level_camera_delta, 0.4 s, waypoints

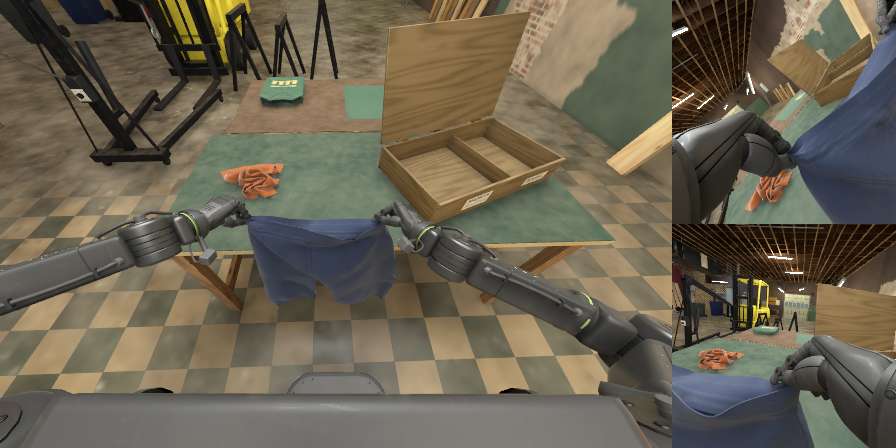R 101 428 347, -62 70 36, 12 -36 93, 0, tips 14 49 101, 20 38 104, 4 32 100, -8 36 47, -18 35 43. L -223 428 349, 20 90 39, -39 44 -81, 0, tips 13 -34 105, 18 -43 106, 3 -42 107, -10 -38 102, -23 -39 92. Base. Head 0 52. Camera 684, 0 79 62, 100 0 0

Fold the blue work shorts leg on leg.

R500562507500500497500t507534471i492481488m498487490r500500500l500499501 L500562508499499501500t509455465i496527484m503517489r500500500l500499500 B500500500
